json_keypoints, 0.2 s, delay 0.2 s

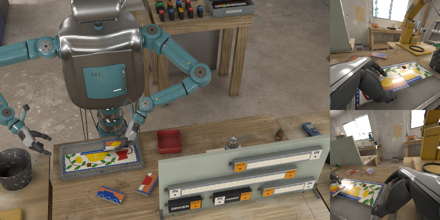R 420 -283 103, 0 77 -64, 100 0 0, 49, tips 14 3 124, 15 91 126, 6 43 74. L 423 11 60, -8 -71 -70, -100 6 4, 32, tips 15 -13 124, 15 -77 125, 6 -43 64. Base. Camera 1696 -4 1381, -73 14 -67, 19 98 -1
{"right": {"points": [420.0, -375.7, 179.2, 384.8, -283.3, 102.9, 454.3, -283.1, 102.7], "thumb": [14.5, 2.6, 124.4], "index": [14.8, 90.8, 125.5], "middle": [6.0, 43.3, 73.9]}, "left": {"points": [432.2, 96.4, 143.7, 397.3, 12.5, 61.2, 448.9, 9.1, 59.0], "thumb": [15.3, -13.5, 124.2], "index": [15.3, -77.1, 125.2], "middle": [6.3, -43.4, 64.1]}, "base": [0.0, 0.0, 0.000]}

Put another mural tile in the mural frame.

{"right": {"points": [419.8, -375.9, 179.1, 384.6, -283.4, 102.8, 454.0, -283.3, 102.6], "thumb": [14.6, 2.2, 124.4], "index": [14.9, 91.0, 125.5], "middle": [6.0, 43.3, 74.0]}, "left": {"points": [404.5, 5.9, 143.7, 375.6, -79.4, 62.3, 412.1, -80.6, 58.8], "thumb": [17.2, -35.0, 120.4], "index": [17.6, -54.4, 120.3], "middle": [6.3, -44.4, 62.5]}, "base": [0.0, 0.1, 0.000]}
